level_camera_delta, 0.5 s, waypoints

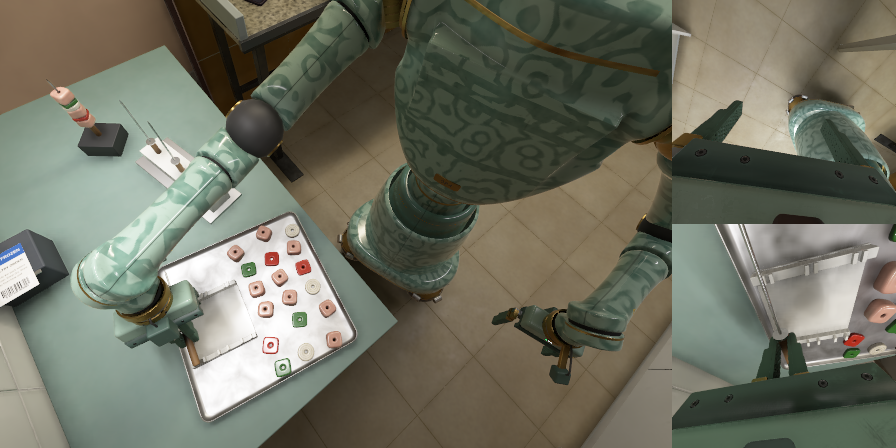R -237 606 45, 13 95 -30, 88 3 47, 11. L 458 740 62, 0 100 0, -84 0 54, 110. Base. Camera 1413, 4 91 41, 100 -5 0

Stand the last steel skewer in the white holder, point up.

R502472583519462551489 L500500500 B500500500
